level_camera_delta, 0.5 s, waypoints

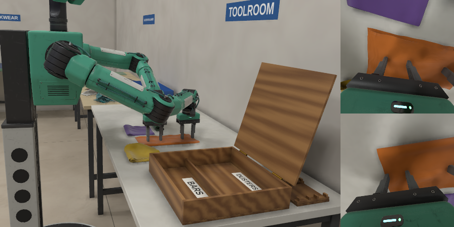R 107 513 1591, 1 100 0, -94 1 -34, 46. L -59 514 1536, 0 100 -1, 94 0 33, 54. Base. Camera 1378, 1 24 97, 100 -4 0

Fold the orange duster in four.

R500502499500500500499 L499502500500500500500 B368504501
